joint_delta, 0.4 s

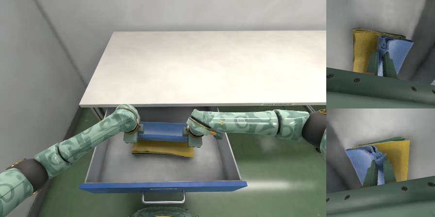R joints 70 33 -98 106 -157 87 149, 436 -123 742, 19 0 -98, -98 5 -19, 13. L joints 39 26 -56 103 66 -111 0, 454 121 745, 21 -2 -98, 98 -4 21, 11. Torso joints 293. Base. Head 0 52. Camera 160 0 1321, 62 0 -79, 0 -100 0

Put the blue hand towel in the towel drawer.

R483500493505480497515494 L482508492508480518498495 B500500500 E499500
